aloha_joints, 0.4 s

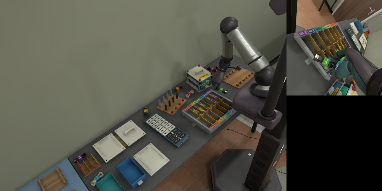R joints 2 52 -25 112 -117 -55 -6, 400 -65 122, 19 -8 -98, -30 94 -14, 23, tips 15 29 124, 23 66 125, 6 66 125, -10 43 56, -22 42 51. Torso joints 826. Base. Camera -367 1103 1298, 63 -41 -66, -63 -77 -12
[0.036, 0.909, -0.438, 1.961, -2.049, -0.966, -0.098, 0.24, 0.015, 0.029, 0.124, 0.023, 0.066, 0.125, 0.006, 0.066, 0.125, -0.010, 0.043, 0.056, -0.022, 0.042, 0.051, 0.826, 0.000, 0.000, 0.000]

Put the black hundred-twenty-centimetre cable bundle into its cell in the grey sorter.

[0.037, 0.911, -0.439, 1.956, -2.051, -0.968, -0.096, 0.09, 0.018, 0.055, 0.115, 0.021, 0.052, 0.121, 0.006, 0.054, 0.119, -0.010, 0.042, 0.056, -0.021, 0.042, 0.051, 0.826, -0.023, 0.101, -0.001]
